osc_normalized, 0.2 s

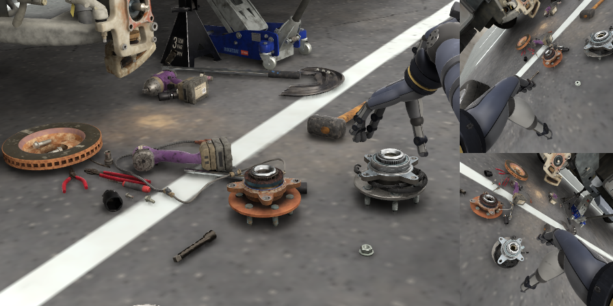R 592 -73 364, 0 0 -100, 100 0 0, 96, tips 15 -12 123, 21 106 124, 4 106 125, -13 107 122, -28 104 102. L 423 343 370, 0 0 -100, -100 0 0, 96, tips 15 12 123, 21 -106 124, 4 -106 125, -13 -107 122, -28 -104 102. Camera -196 1280 853, 68 -60 -41, -68 -73 -5

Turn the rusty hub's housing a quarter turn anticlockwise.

[0.001, -0.004, -0.001, 0.000, 0.000, 0.000, -1.00, 0.000, 0.000, 0.000, 0.000, 0.000, 0.000, 0.000, 0.000, 0.000, 0.000, 0.000, 0.000, 0.000, 0.000, 0.000, 0.004, 0.001, -0.004, 0.000, 0.000, 0.000, -1.00, 0.000, 0.000, 0.000, 0.000, 0.000, 0.000, 0.000, 0.000, 0.000, 0.000, 0.000, 0.000, 0.000, 0.000, 0.000]
